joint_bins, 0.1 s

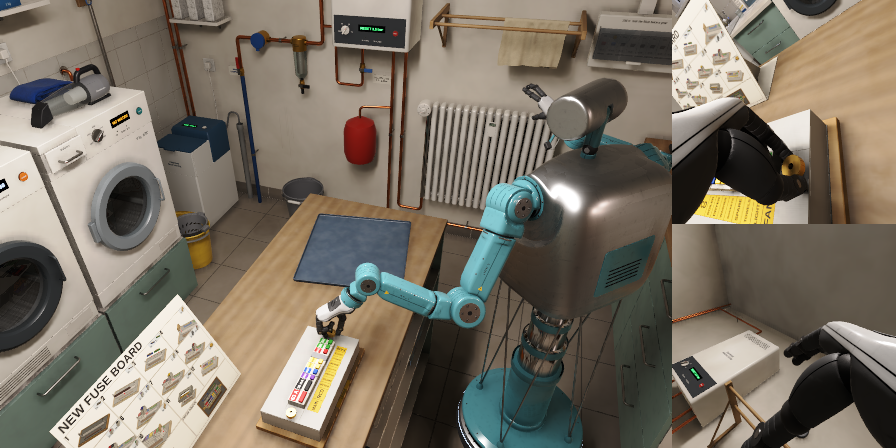R joints 38 61 -35 135 -29 -50 63, 529 -257 1294, 97 -11 -22, 25 32 91, 96, tips 15 -12 123, 21 106 124, 4 106 125. L joints -12 25 72 99 15 -80 16, 137 728 936, -1 1 -100, -22 -98 0, 11, tips 15 -26 125, 15 -61 126, 6 -44 74. Torso joints 387. Base. Camera -770 1082 2014, 75 -32 -58, -41 -91 -3

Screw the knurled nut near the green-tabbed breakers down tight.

128 128 128 128 128 128 128 255 128 128 128 128 128 128 128 128 128 125 128 130 128 136 131 120 0 129 119 124 130 137 123 128 128 128 128 128 128 128
